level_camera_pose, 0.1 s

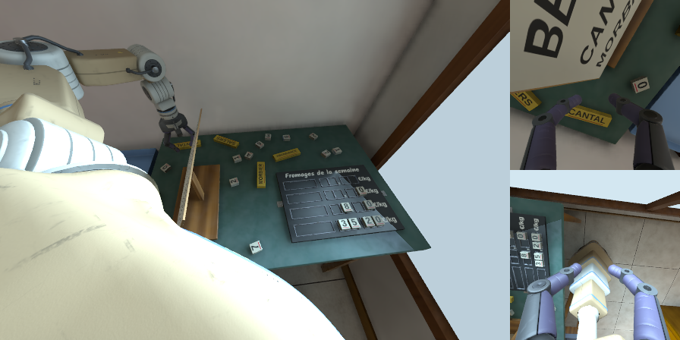R 440 305 -24, 1 100 -1, 18 -1 -98, 40, tips 0 -29 146, 0 28 147. L -289 489 500, 0 100 0, -82 0 -57, 41, tips 0 29 146, 0 -28 147. Base. Head 39 52. Camera 1432, 0 79 61, 100 0 0
R610576244501600499518499402040t500500500i500500500 L428622375500600500418500443041t500500500i500500500 B500500500 E500500

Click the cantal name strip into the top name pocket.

E504500
